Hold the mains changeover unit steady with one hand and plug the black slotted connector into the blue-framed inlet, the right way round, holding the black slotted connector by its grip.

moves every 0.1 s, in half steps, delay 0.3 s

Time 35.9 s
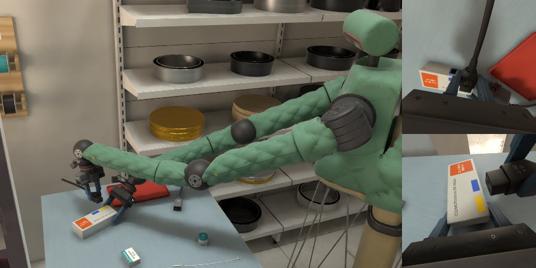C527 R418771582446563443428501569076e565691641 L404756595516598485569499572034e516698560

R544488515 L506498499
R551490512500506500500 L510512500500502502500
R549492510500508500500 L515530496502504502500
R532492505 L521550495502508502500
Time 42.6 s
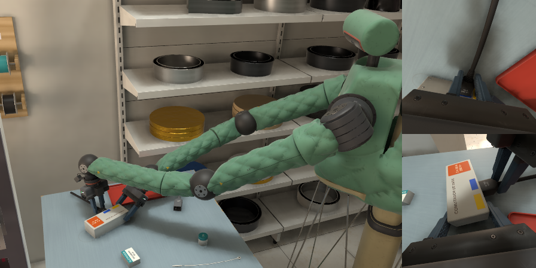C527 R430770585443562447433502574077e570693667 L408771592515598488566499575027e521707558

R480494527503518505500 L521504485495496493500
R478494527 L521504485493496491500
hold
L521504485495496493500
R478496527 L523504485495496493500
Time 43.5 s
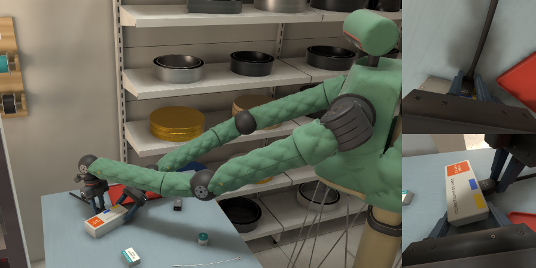C527 R430770585443562447433502574078e570692668 L408771591515598488564500576027e521707557

R503492505500502500512 L504496501500500500519
R506492499500500500500 L502494500
R505492497502504502500 L502494500500500500500
hold
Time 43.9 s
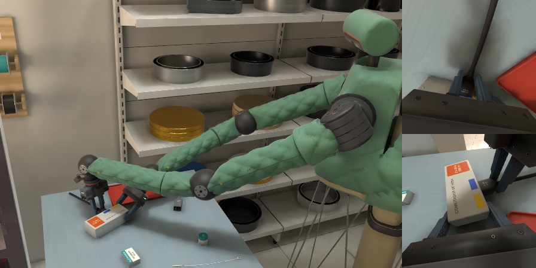C527 R430770586444562446432502573078e571693668 L408771591515598488564500577027e521707557

R504492501 L504492501
R506480501 L502476502
R506462503 L497458504
R504436503 L493432507e468448509
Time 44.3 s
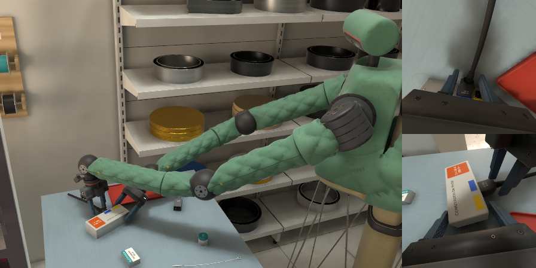C527 R431769585443562446432502574090e570692668 L408771591515598489564499577046e521707557

R504420503500500500510 L493414509500500500524e466446509
R504410499 L491400509e466442513
R504414499 L495404509e467442517
R504428501 L495418507
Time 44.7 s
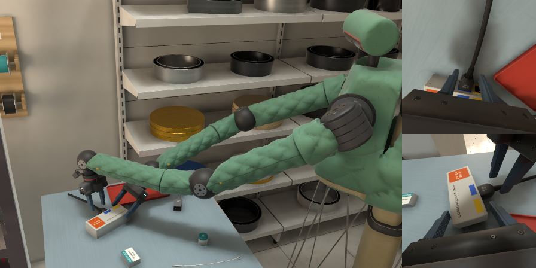C527 R431762586443562447433502574090e569685674 L406761592515598488564500577046e519704557

R504450499 L499444506
R506474499 L502472502
R504486501
R504494501 L504496501
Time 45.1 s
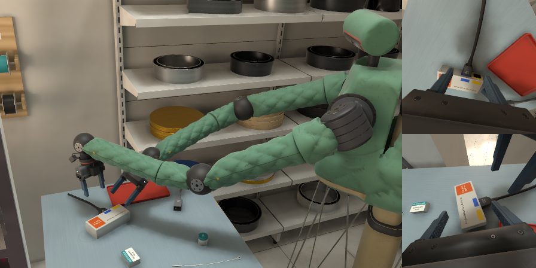C527 R431747585443562447433502574100e567677679 L404744594515598488564499577070e517700558

hold
hold
hold
R506492499 L506494501
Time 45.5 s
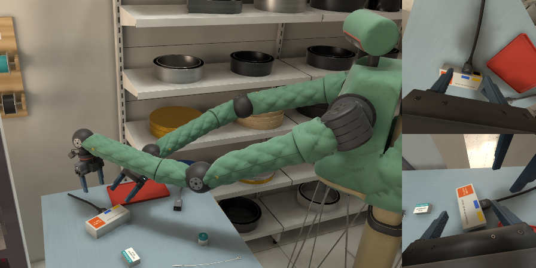C527 R430745585443562447433502574100e567677680 L404742594515598488564499577070e516699558

R507492497 L506494501
hold
hold
hold
hold
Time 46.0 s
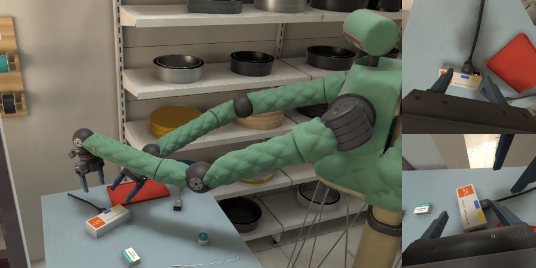C527 R431745585443562447433502574100e567676680 L404742594515598488564499577070e517700558

hold
hold
hold
hold
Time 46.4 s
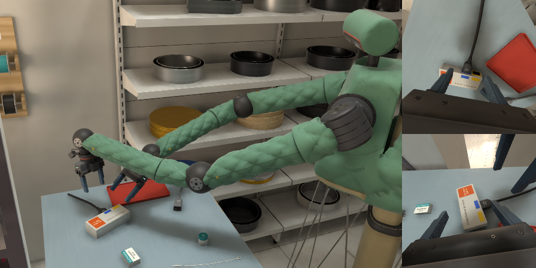C527 R431745585443562447433502574100e567676680 L404742594515598488564499577070e517700558

hold
hold
hold
hold
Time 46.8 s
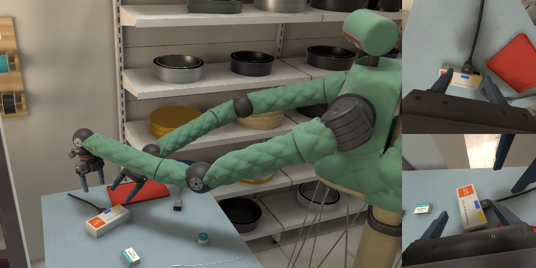C527 R431745585443562447433502574100e567676680 L404742594515598488564499577070e517700558

done
